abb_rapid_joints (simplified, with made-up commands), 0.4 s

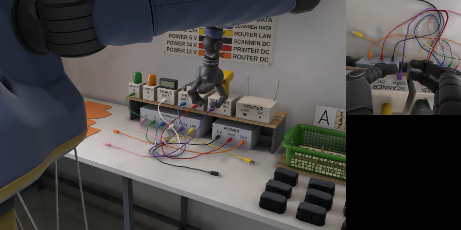R joints 102 51 -113 107 -68 2 54, 758 -312 190, 10 9 -99, -3 100 8, 25, tips 0 -24 159, 15 23 160, -15 23 160. Torso joints 780. Base. Camera -550 -763 662, 85 39 -35, 42 -91 0
MoveAbsJ [102.5,50.9,-112.6,107.1,-68.3,1.6,54.2], v10, fine, tool0;
g_MoveTo 25.0;
Set_thumb [0.0,-24.4,158.5];
Set_index [15.2,23.3,160.0];
Set_middle [-15.2,23.0,159.9];
Set_torso [779.8];
Set_base [0.0,0.0,0.0];

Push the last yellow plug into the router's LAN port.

MoveAbsJ [102.6,51.2,-112.4,107.9,-68.7,1.9,54.6], v20, fine, tool0;
g_MoveTo 24.9;
Set_thumb [0.0,-24.3,158.6];
Set_index [15.2,24.1,160.3];
Set_middle [-15.2,23.2,160.1];
Set_base [-0.1,0.0,0.0];
